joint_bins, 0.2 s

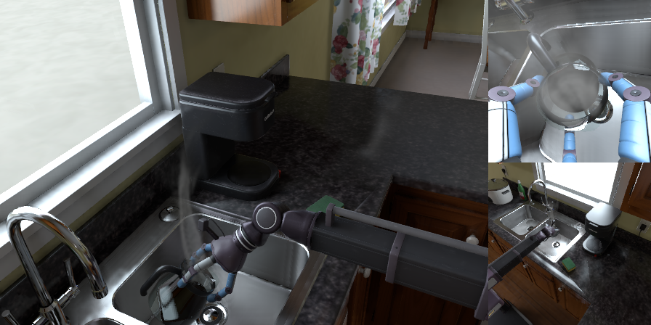R joints -88 137 137 35 -53 95, -40 866 923, -44 62 -65, 78 -9 -62, 92, tips 0 -50 146, 50 28 147, -47 27 147. Torso joints 604. Camera -589 401 1705, 73 41 -55, 46 -89 -6

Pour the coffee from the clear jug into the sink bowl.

128 128 128 129 128 128 138 128 128 128 128 128 128 128 128 128 121
